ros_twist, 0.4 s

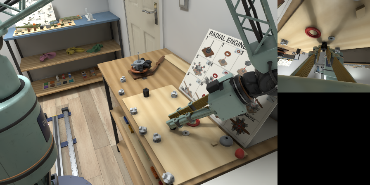R 591 -227 847, -60 52 -61, -65 -76 0, 25. Camera 292 -753 1353, 26 80 -53, 93 -36 -9

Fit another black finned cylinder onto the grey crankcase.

twist: {linear: {x: -0.004, y: 0.033, z: 0.072}, angular: {x: -0.02, y: -0.05, z: -0.01}}
gripper: {position: 0.023}
